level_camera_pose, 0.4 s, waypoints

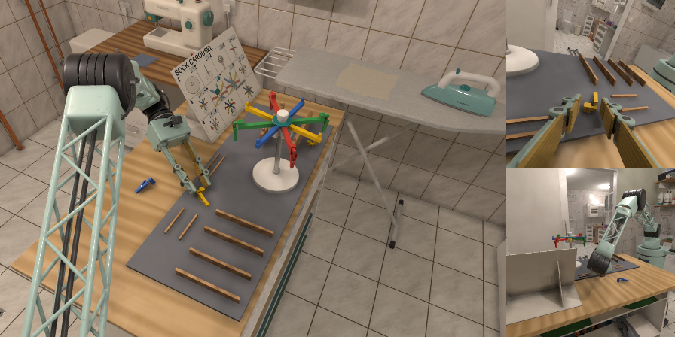R -151 845 751, 53 45 -72, -74 -18 -65, 43. Base. Camera 1726, 2 72 70, 100 -3 0
R462711438553545428426482435043 B500500500

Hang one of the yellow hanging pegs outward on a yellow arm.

R462711438552545427425483436003 B500499500
